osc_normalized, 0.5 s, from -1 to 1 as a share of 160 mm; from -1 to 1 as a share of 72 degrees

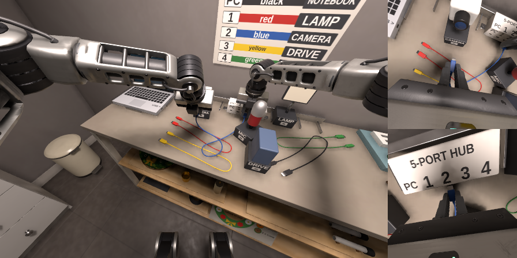R 587 -238 39, 11 -4 -99, -37 -93 0, 15. L 506 -14 121, 49 -12 -87, -22 -97 0, 11. Base. Head 0 46. Camera 121 0 421, 70 0 -72, 0 -100 0

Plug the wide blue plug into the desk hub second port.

[0.024, -0.007, -0.056, 0.001, 0.000, -0.008, 1.00, 0.000, 0.000, 0.000, 0.000, 0.000, 0.000, 1.00, 0.000, 0.000, 0.000, 0.000, 0.000]
